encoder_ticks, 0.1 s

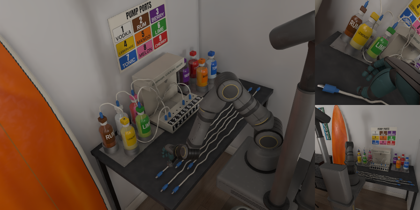R joints -24 31 20 129 71 -49 -17, 432 196 80, 27 10 -96, 89 -39 21, 24, tips 13 21 104, 20 58 105, 5 58 105. Torso joints 578. Base. Camera -172 797 1072, 56 -55 -62, -75 -65 -11
1779,2398,2274,3517,2860,1490,1858,24,13,21,104,20,58,105,5,58,105,578,0,0,2048

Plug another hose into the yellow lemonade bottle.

1823,2378,2277,3437,2934,1706,1549,24,13,21,104,20,58,105,5,57,105,578,0,0,2048
